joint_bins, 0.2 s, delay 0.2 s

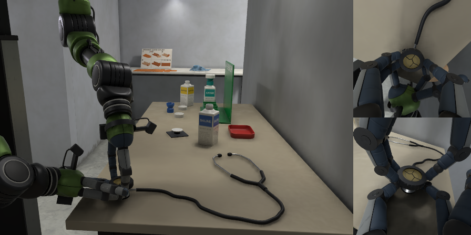R joints 1 -4 45 82 -67 -49, 419 -43 19, 77 59 -25, 64 -71 29, 61, tips 0 -21 146, 12 103 128, -12 10 142. L joints -36 -1 79 9 -38 166, 418 -41 43, 0 0 -100, 71 -71 0, 46, tips 0 32 145, 12 -31 147, -12 -31 146. Torso joints 811. Base. Camera 764 -541 344, -38 89 -25, 92 39 1

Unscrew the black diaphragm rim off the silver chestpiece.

128 128 128 128 128 128 92 128 128 128 128 128 128 128 128 128 130 128 129 139 125 111 93 128 135 129 128 122 129 128 122 129 128 128 128 128
